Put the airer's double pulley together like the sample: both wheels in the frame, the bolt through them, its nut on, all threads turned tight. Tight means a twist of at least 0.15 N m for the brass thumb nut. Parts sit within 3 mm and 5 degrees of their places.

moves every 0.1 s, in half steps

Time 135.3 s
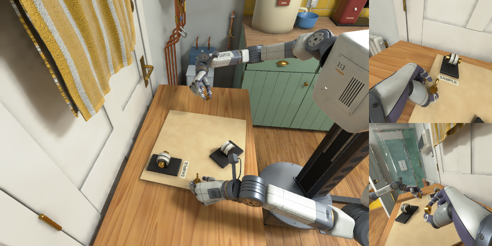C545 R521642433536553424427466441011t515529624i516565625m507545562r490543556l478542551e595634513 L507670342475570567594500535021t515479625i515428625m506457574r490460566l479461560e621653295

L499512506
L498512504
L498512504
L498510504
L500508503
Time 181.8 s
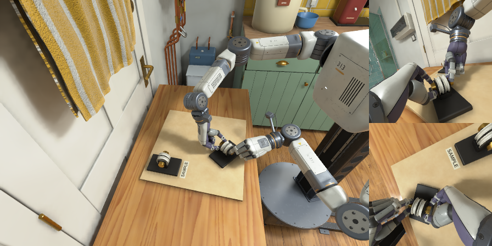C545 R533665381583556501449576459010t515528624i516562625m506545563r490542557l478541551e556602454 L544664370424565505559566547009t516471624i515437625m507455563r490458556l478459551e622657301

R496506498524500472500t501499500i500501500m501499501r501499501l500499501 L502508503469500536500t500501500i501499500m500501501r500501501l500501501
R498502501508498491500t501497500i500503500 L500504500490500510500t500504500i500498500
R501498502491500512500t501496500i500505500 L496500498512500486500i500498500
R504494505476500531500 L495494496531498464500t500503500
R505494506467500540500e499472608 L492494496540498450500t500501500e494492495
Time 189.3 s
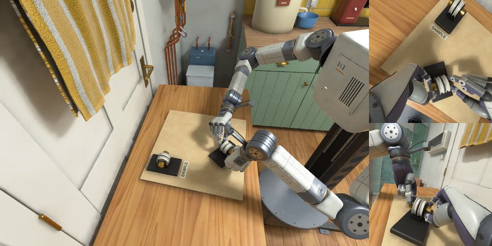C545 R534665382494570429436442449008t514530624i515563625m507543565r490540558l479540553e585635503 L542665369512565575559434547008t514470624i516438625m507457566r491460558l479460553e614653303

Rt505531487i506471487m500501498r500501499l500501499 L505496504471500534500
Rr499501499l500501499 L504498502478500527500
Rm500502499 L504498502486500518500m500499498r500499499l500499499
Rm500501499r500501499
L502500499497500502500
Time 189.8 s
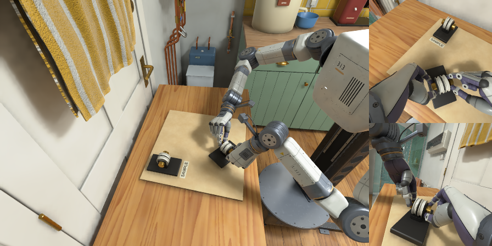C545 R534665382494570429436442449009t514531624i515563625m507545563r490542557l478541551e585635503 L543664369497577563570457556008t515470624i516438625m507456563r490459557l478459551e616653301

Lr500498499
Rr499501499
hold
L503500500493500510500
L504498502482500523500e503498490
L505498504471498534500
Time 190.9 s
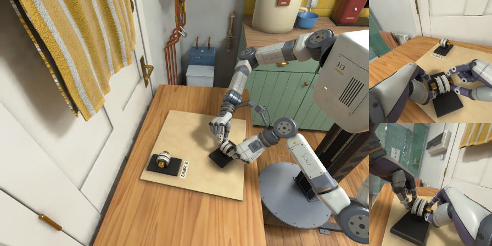C545 R534665382494570429436443449009t514531624i515563625m507545562r489543556l478542551e585635503 L543664370467586539578501563008t515470624i516438625m507456563r490457556l478459551e618654299

Lt506468486m500499500
hold
Rt504529488i505473488
Rt505531487i506471487 L500502500498498504500
L504502502488498517500
Rt504530487i505472487 L505502504477500530500e504500499
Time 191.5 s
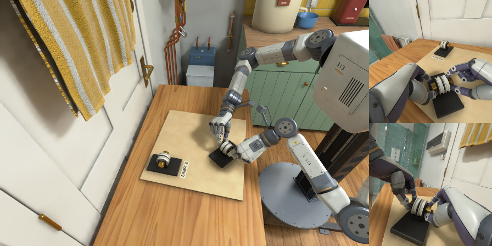C545 R534665382494570429436443449009t514531624i515563625m507545562r489543556l478542551e585635503 L543664370461585535577510563009t515470624i516438625m507455563r490457556l478459551e619655300

Rt504529488i505473489 L506502505469500538500
Rt505531487i506471487 L506504505466500541500
Ri505471487 L506504505469500538500
L505504504474500529500
L501502502486500515500
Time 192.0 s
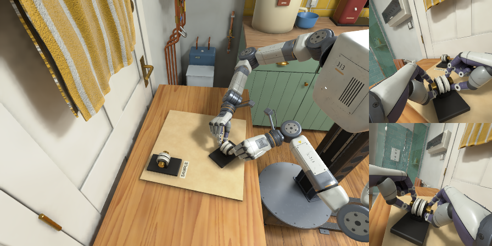C545 R534665382494570429436442449009t514531624i515563625m507545562r489543556l478542551e585635503 L544664370436575514569548555008t515470624i516438625m507455563r490457556l478459551e620656300

L500502500495500506500
hold
hold
R500498497507500490500
R498498497517500480500
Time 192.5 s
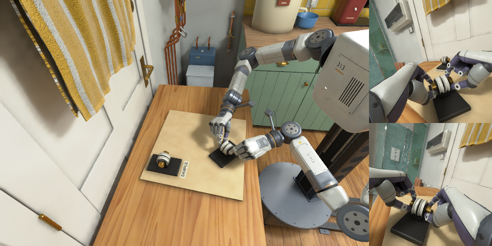C545 R534665382494570429436443448009t514531624i515563625m507545562r489543556l478542551e584634503 L544664370434574513567551554008t515470624i516438625m507455563r490457556l478459551e621656300

R495496494528500467500e436400485
R495496494533500460500e430382473
R495498494538498457500e429374456
R492498493538498457500
R492498493538500457500
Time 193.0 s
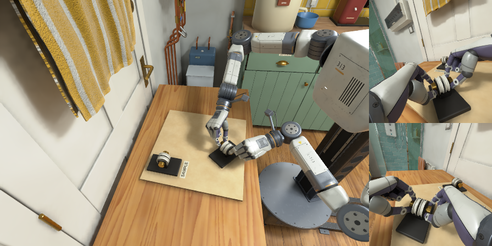C545 R534665382522584451423483438009t514530624i515563625m507545562r489543556l478542551e569607496 L544664370434574513567551554008t515470624i516438625m507455563r490457556l478459551e621656300

R494500495536500458500
R496500495529500466500
R498500497521498474500
R500500497512498486500t505529488i505475489
Rt506532486i505472488
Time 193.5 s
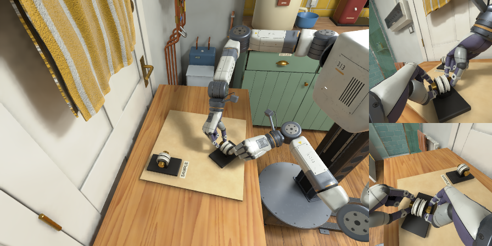C545 R533664381543584468423516438010t514530624i515563625m507545562r489543556l478542551e563601486 L544664370434574513567551554008t515470624i516438625m507455563r490457556l478459551e621656300

R503502500
Lt507469487
hold
R502500499500500500500
hold
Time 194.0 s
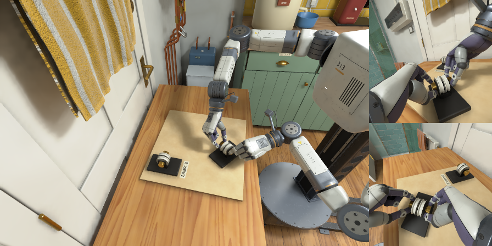C545 R533664382543585468423516438009t515530624i517564625m507545562r489543556l478542551e563600487 L544664370434574513567551554008t516470624i516438625m507455563r490457556l478459551e621656300

hold
hold
R500500500500500500500
hold
hold
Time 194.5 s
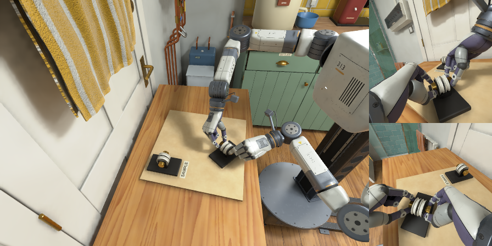C545 R533664382542585467422515439009t515530624i516564625m507545562r489543556l478542551e563600487 L544664370434574513568551553009t515470624i515437626m507455563r490457556l478459551e621656300

hold
Rt504523492i502479492 Lt504477492i503523491
Rt501507498i500494498 Lt501493498i501507498
Rt500499500i500501500 Lt500501500i500499500
Rt500497500i501504500 L500502500500498500500t501503500i501497500
Rt501494499i501506500m500500501r500500501 Lt501505500i501495500
Rt500493499i499507500m500499505r500497503l500499504 L500500500t500507500i500493499m500499503r500501502l501502503
Rt500495500m500499506r500498506l500499503 Lt499504500m500501506r500502506l500502505
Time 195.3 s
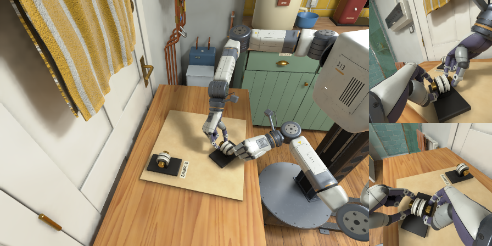C545 R533664382542585468422516439020t515523624i516571625m507544565r490541558l478541553e563600487 L544664370434574512567551554019t516477624i516430625m507454565r490458557l479460553e621657300

Rt500499500i499500500m500500506r500499504l501498506 Li499498500m500500506r500501504l500502504
Rt500501501i499499500m499500506r500500503l501499504 Lm500502507r500503504
Rm499500505r500500502l500500503 Lm500501505r500502503l501500502
Rm500499504r500500502l500500502 Lm500501504r500501503
Rm500500502r500500502 Lr500500502
Rr500500502 Lr500500502l500500502
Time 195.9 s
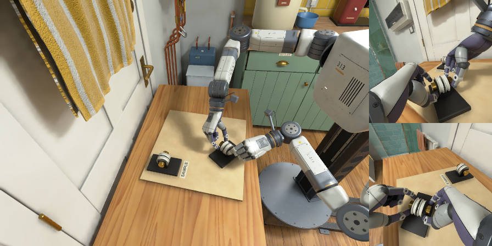C545 R533664382542585468423516439019t515523625i515571625m506543574r490540563l478540558e563600487 L544664370434574512567551554019t515477624i515429625m507456573r490461564l479461557e621657300

Rr500500502l501500501
Lr500499501l500500502
Rr500500501 Lr500499501
R500498500503498498500 L501500502
hold
R500498500502498499500
R500500500
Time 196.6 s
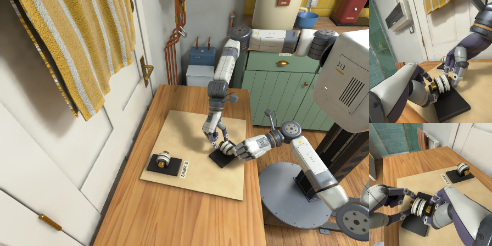C545 R533664382544585470423517438019t515523625i515571625m506544574r490540566l479539560e563600486 L544664370434574512567551554019t515477624i515429625m507457574r490460566l479461560e621657301

hold
hold
R498492504 L506492498
R494480509 L515478494502500499500
R493458528498500501500 L528454481505500494500
R494434549495500504500t500499500i500501500 L539428468512500486500t500502500i500498500e500478470
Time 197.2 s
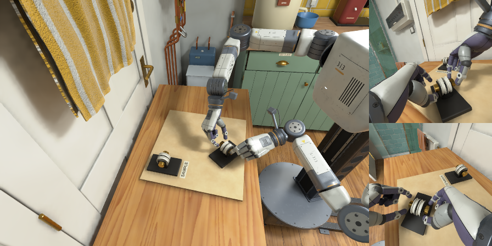C545 R532660384544585469424517438019t515523625i515571625m506544574r490540566l479539560e564599488 L547660369435575514568549555019t515477624i515429625m507457574r490460566l479461560e621656299

R500420570495500506500t500491500i500508500 L536416458516500481500t500508500i500492500e494468465
R510418580493500508500 L528416454517500480500i500492500e490466467
R517424572495500506500 L517426460516500481500e486468475
R516434558496500505500 L510436470511500484500
R510446537497498502500 L504448479507500490500
